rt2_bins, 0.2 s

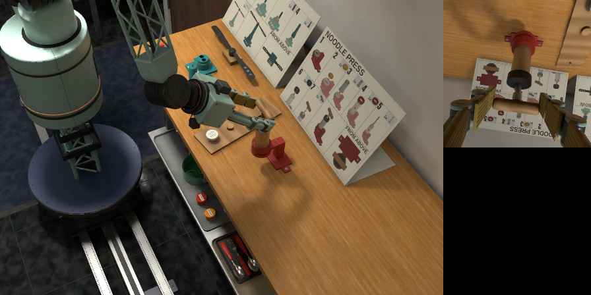R 449 -675 1052, 78 0 -63, 0 100 -1, 83. Camera -124 -1591 2241, 28 56 -78, 90 -44 0

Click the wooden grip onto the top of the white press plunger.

0 127 128 132 128 128 128 152
